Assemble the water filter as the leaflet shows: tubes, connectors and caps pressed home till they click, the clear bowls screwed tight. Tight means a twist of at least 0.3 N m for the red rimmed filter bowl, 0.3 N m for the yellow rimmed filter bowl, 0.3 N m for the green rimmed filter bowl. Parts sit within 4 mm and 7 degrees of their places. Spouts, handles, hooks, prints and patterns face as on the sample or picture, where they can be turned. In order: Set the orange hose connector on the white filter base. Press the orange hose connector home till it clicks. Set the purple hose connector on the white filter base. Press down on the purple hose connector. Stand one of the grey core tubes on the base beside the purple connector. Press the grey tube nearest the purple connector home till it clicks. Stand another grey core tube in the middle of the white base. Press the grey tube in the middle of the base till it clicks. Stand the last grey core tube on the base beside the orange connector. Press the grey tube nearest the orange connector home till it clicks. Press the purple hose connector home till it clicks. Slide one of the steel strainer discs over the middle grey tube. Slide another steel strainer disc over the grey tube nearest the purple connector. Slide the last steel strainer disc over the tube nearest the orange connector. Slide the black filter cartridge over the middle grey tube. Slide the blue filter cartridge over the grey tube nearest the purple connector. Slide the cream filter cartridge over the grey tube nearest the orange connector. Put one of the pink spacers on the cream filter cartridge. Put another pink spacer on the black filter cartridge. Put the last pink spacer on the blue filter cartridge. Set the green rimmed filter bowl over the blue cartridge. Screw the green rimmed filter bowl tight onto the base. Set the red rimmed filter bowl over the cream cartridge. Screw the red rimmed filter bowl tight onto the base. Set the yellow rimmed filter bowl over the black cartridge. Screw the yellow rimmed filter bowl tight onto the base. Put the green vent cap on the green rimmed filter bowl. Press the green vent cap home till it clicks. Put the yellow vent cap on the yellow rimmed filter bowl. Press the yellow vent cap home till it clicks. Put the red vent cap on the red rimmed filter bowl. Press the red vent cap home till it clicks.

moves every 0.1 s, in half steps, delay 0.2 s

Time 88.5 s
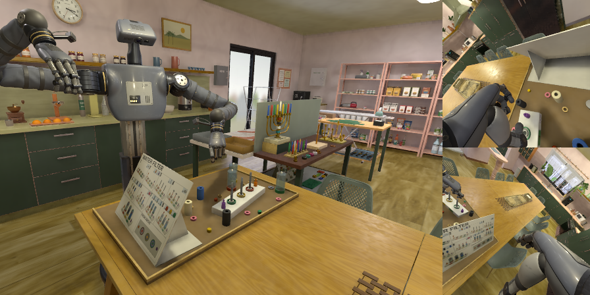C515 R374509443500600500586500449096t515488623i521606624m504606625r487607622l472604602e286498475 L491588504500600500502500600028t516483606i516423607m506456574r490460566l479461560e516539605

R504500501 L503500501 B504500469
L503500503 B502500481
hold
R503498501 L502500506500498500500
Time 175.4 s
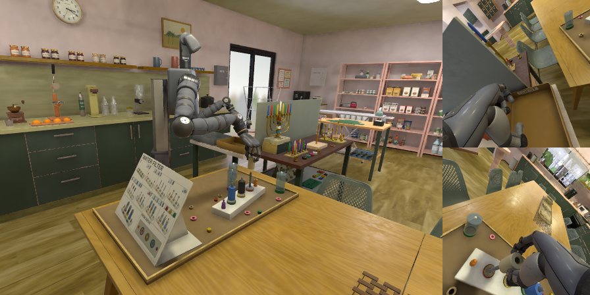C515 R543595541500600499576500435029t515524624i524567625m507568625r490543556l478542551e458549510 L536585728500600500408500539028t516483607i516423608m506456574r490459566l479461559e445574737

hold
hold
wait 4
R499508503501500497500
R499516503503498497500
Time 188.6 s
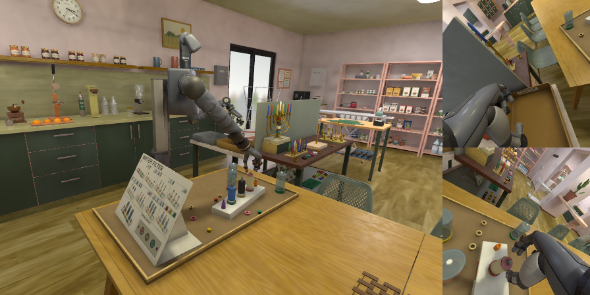C515 R543608541500600500590500543038t515520625i524573626m507574626r490541564l478540558e472505498 L536585728500600500408500539028t516483607i516423608m506456574r490459566l479461559e445574736

R496494472500540500500l501499501
R494494472500540500500
R494494472500538500500
R495496474500538500500
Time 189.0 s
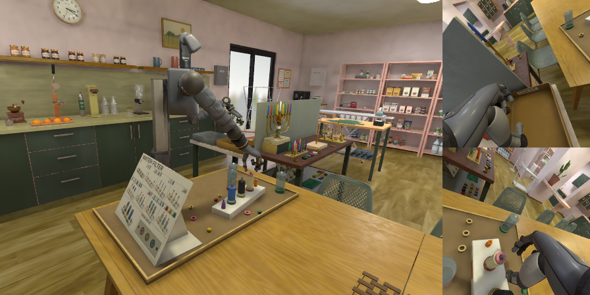C515 R542606535500600500599500516039t515520625i524573626m507574626r490540566l478540559e471502498 L536585728500600500408500539028t516483607i516423608m506456574r490459566l479461559e445574736

R494496472500538500500
R494496472500538500500
R494496472500538500500
R494494472500538500500
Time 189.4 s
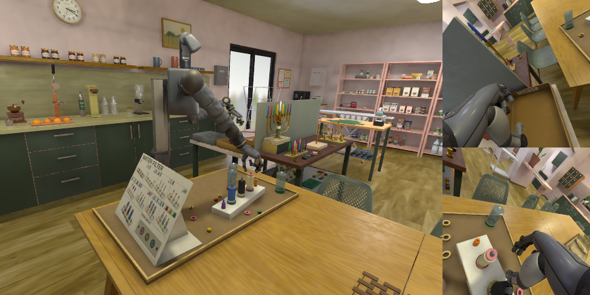C515 R541605529500600500599500488039t515520625i524573626m507574626r490540566l479539560e470500498 L536585728500600500408500539028t516483607i516423608m506456574r490459566l479461559e445574736

R496494472500538500500
R496494472500538500500
R495496474500538500500
R495496474498538501500
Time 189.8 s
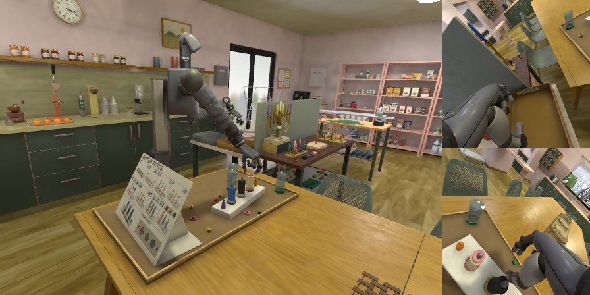C515 R540604523501600500592500460039t515520625i524573626m507574626r490540566l479539560e470500498 L536585728500600500408500539028t516483607i516423608m506456574r490459566l479461559e445574736

R494496472498538501500
R494494472500538500500
R494494472500538500500
R496496472500538500500
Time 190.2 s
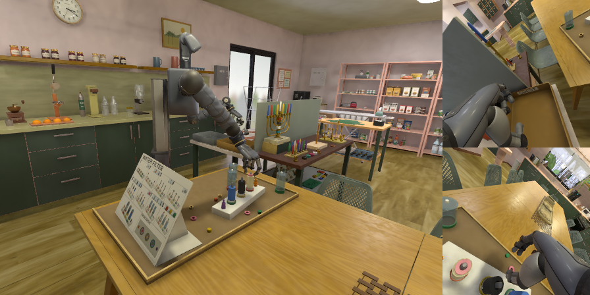C515 R539603517500600500577499436039t515520625i524573626m507574626r490540566l479539560e470501498 L536585728500600500408500539028t516483607i516423608m506456574r490459566l479461559e445574736

R496496472500538500500
R495494474500538500500
R494494472500538500500
R494496472500538500500
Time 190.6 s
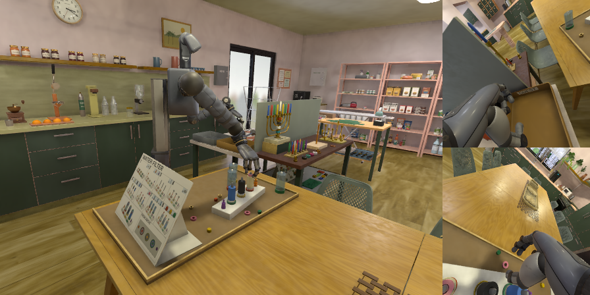C515 R538602511501600500556500417039t515520625i524573626m507574626r490540566l479539560e470503498 L536585728500600500408500539028t516483607i516423608m506456574r490459566l479461559e445574736

R495496474501538502500
R497498474499538503500
R497502474498536501500
R496510476500532500500
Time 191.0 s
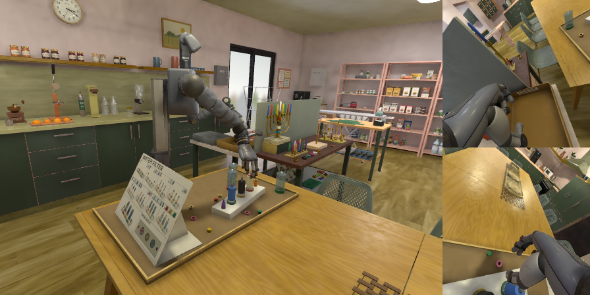C515 R536601506500600500530500405039t515520625i524573626m507574626r490540566l479539560e471505498 L536585728500600500408500539028t516483607i516423608m506456574r490459566l479461559e445574736

R496518476500530500500
R495528481500526500500
R496538482500524500500
R497548486500522500500
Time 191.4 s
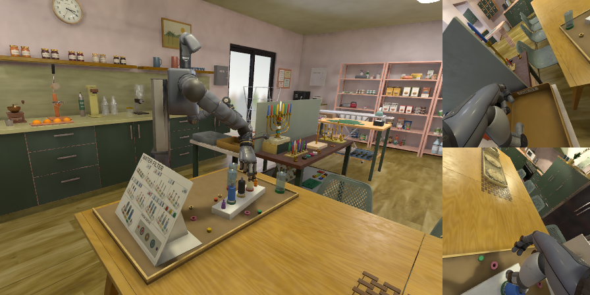C515 R536603500500600500506500400039t515520625i524573626m507574626r490540566l479539560e473510499 L536585728500600500408500539028t516483607i516423608m506456574r490459566l479461559e445574736

R498556488498518501500
R498566490498514501500
R497572492500512500500e516552515
R498576494500508500500
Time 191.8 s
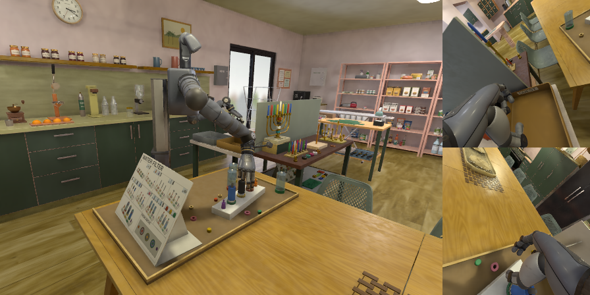C515 R535612497500600500490500401039t515520625i524573626m507574626r490540566l479539560e475519500 L536585728500600500408500539028t516483607i516423608m506456574r490459566l479461559e445574736

R501574496499506498500
R499564498
R499548498
R500530500
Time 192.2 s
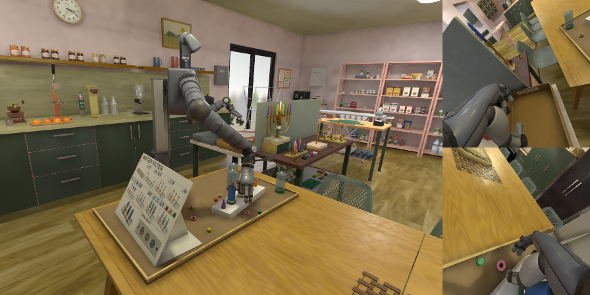C515 R535628496500600500483500401039t515520625i524573626m507574626r490540566l479539560e478531504 L536585728500600500408500539028t516483607i516423608m506456574r490459566l479461559e445574736

R500518500
hold
hold
hold
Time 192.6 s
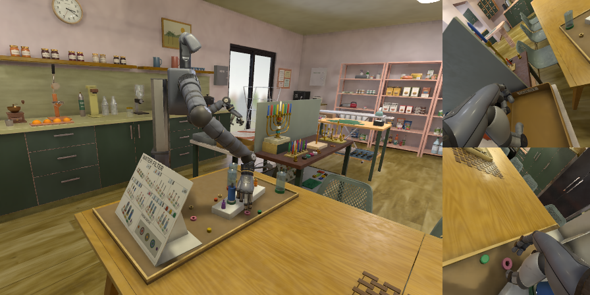C515 R535636495500600500482500402039t515520625i524573626m507574626r490540566l479539560e479537507 L536585728500600500408500539028t516483607i516423608m506456574r490459566l479461559e445574736

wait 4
R498508501
R498516501
R498524501499502503500
R499528498
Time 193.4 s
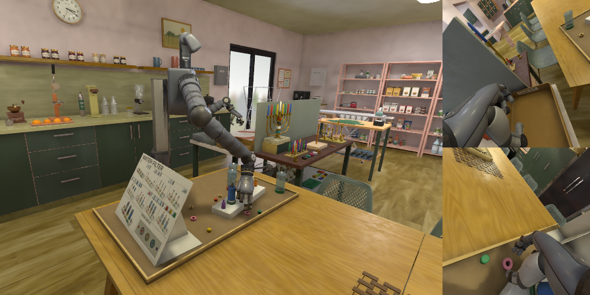C515 R535636495500600500482500402039t515520625i524573626m507574626r490540566l479539560e479537507 L536585728500600500408500539028t516483607i516423608m506456574r490459566l479461559e445574736

R500524500
R500518500t500505500i500494500m500495500
R500510500t500506500i500493500m500494500
Ri500493500m500494500
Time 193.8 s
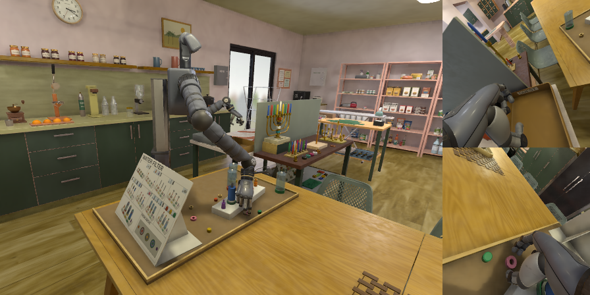C515 R535642495499600499481499402039t515520625i524573626m507574626r490540566l479539560e480541509 L536585728500600500408500539028t516483607i516423608m506456574r490459566l479461559e445574736

R500502500t500505500i500493500m500494500
Rt500505500i500493500m500494500
Rt500506500i500493500m500494500
Rt500501499i500498499m500494499
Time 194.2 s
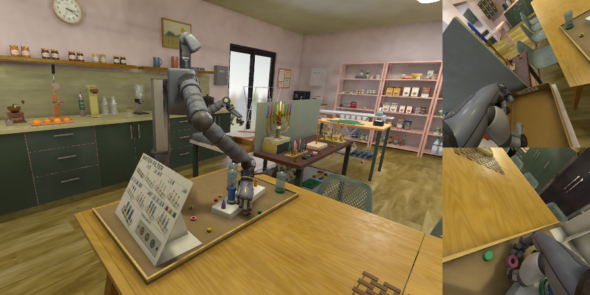C515 R535643495499600499481499402026t515525625i524565626m507567626r490540566l479539560e480542510 L536585728500600500408500539028t516483607i516423608m506456574r490459566l479461559e445574736

Rt500505499i499496499m500498499
Rt501510497i499494498m499497498r500500499l500500499
R498500501t501513497r500500497l500500497
R498490501i499494498l501500497
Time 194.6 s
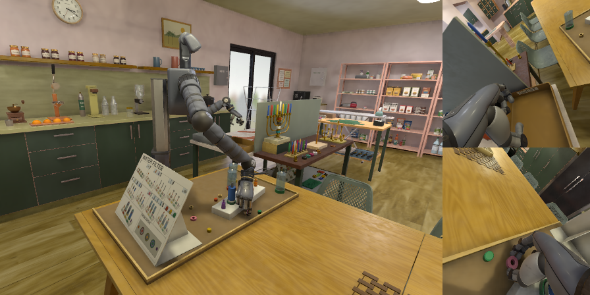C515 R535643495499600499481499402023t515525625i524562626m507563626r490540566l479539560e480542510 L536585728500600500408500539028t516483607i516423608m506456574r490459566l479461559e445574736

R499474498m500496499r500500497
R502452499r500500497l501501497
R500434500
R501418502r500500497
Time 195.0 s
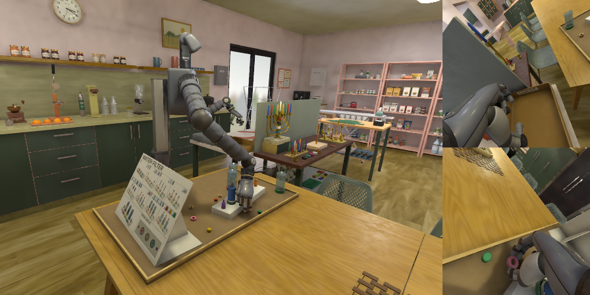C515 R534640495499600499482499402021t514526624i524562626m506563625r491540562l480539556e480541509 L536585728500600500408500539028t516483607i516423608m506456574r490459566l479461559e445574736

R499406504500498500500m500496498r500500497l500500498
R498408513500496500500
R494416525500494500500
R492430543501488502500t502511498r499501498l500501498
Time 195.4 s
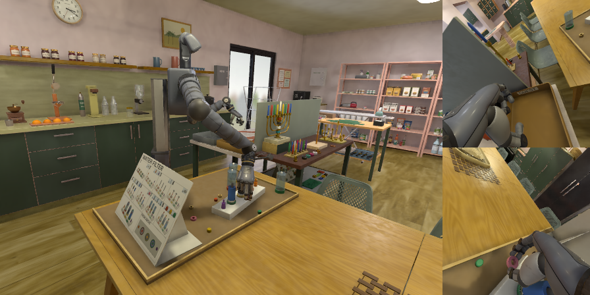C515 R535624496499600499482499402021t514526624i524562626m506563626r491540560l479540554e477529503 L536585728500600500408500539028t516483607i516423608m506456574r490459566l479461559e445574736

R492440558501484502500
R488452577502480499500
R487464586500478500500
R485476580501478502500i499493498r500502499l500501499
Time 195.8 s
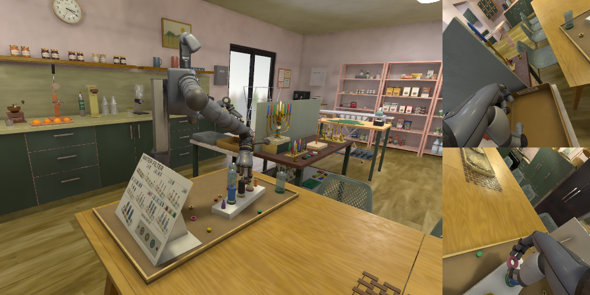C515 R533607506499600499492499400021t514526625i524562626m506563625r490541557l479541551e475518500 L536585728500600500408500539028t516483607i516423608m506456574r490459566l479461559e445574736

R489488568501482502500
R492504543500488500500
R497516522
R498518507
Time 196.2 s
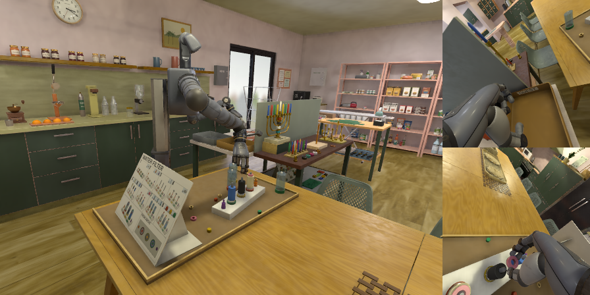C515 R530603522499600499506499400021t514526625i525561626m506563625r490542556l478542551e475518500 L536585728500600500408500539028t516483607i516423608m506456574r490459566l479461559e445574736

R499514503
hold
hold
hold
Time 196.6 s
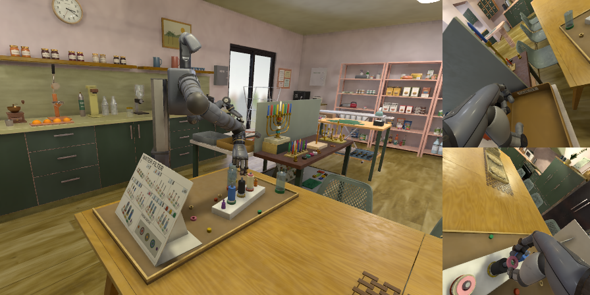C515 R529606524499600498508499400021t514526625i525561626m506563625r490542556l478542550e476522501 L536585728500600500408500539028t516483607i516423608m506456574r490459566l479461559e445574736

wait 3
Rt503511498i498493498
hold
hold
R501508497501498497500
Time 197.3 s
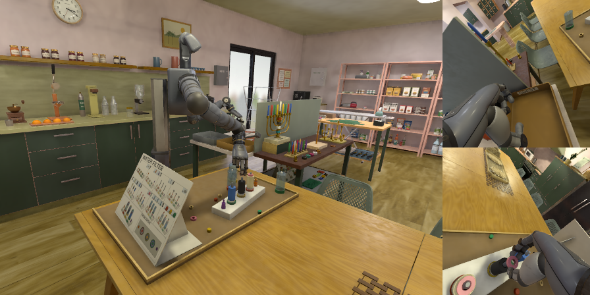C515 R529606524499600499507499400021t515526625i524562626m506563625r490542556l478542550e476522501 L536585728500600500408500539028t516483607i516423608m506456574r490459566l479461559e445574736

R501516496502498495500
R499520496
R499518498
R500520500
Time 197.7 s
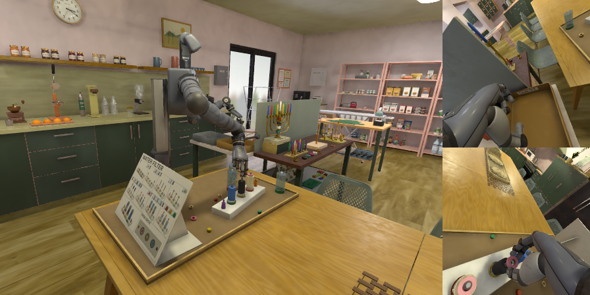C515 R530608523501600500508499400021t515526625i524562626m506563625r490542556l478542550e475522501 L536585728500600500408500539028t516483607i516423608m506456574r490459566l479461559e445574736

R500520500e505508502
R500518500e507504502
R500516500t501508498i499494498m500498499e505506502
R501512502t500503500i500498500m500499500e501508502
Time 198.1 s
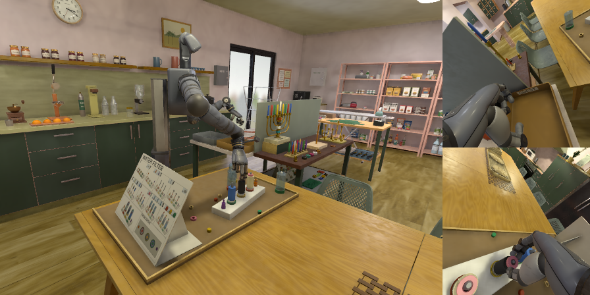C515 R530612523501600500508500400021t515526625i524562626m506563625r490542556l478542550e476524501 L536585728500600500408500539028t516483607i516423608m506456574r490459566l479461559e445574736

R500506500t500499500i500501500m500501500
R500502500t500498500i500502500m500502500
Rt501497500i500504500m500504500
Rt501496500i500505500m500505500
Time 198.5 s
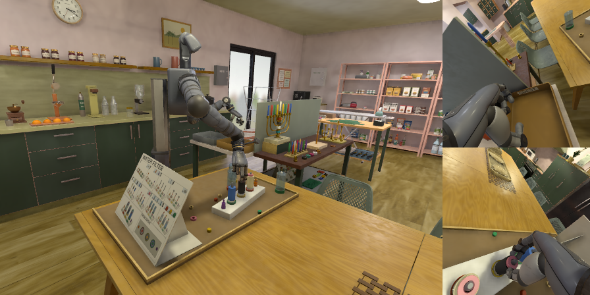C515 R530614523502600500508500400023t515525625i524562626m506563625r490542556l478542550e476525502 L536585728500600500408500539028t516483607i516423608m506456574r490459566l479461559e445574736

Rt500494499i500510499m500508500r500500503l500499503
Rt500497499r500499504
Rt499499499i499505499r500498507l501498506
Rt500501500r500499504l500499503
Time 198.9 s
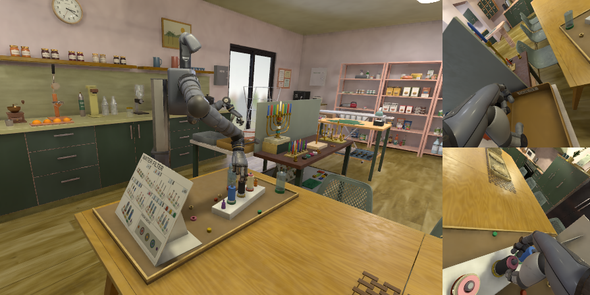C515 R530614523502600500508500400033t516521625i524568626m506569625r490542556l478542551e476525502 L536585728500600500408500539028t516483607i516423608m506456574r490459566l479461559e445574736

Rr500500504e492510501
Rr500500502l500500502e484520502
Rr500500502e479522501
Rr500500502e478526504
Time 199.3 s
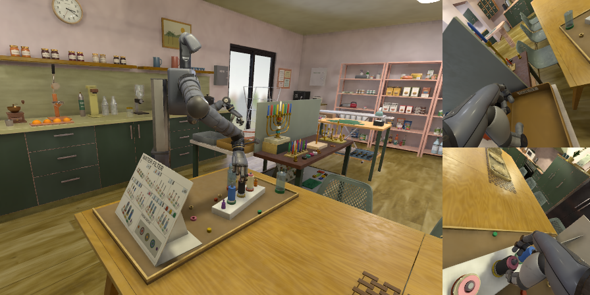C515 R530614523502600500508500400038t515520624i523573625m506573625r490541563l478540556e476526502 L536585728500600500408500539028t516483607i516423608m506456574r490459566l479461559e445574736

Rr500500502l500500502e474530505
Re471536508
Rr500499501e467540510
Re465546515
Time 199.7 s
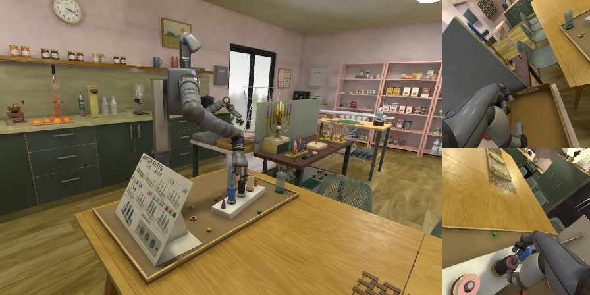C515 R530614523501600500508500400038t515520624i523573625m506573625r490541566l478540558e471532503 L536585728500600500408500539028t516483607i516423608m506456574r490459566l479461559e445574737

Rl501499501e463552520
Re460556525
Re460560530
Re460562536
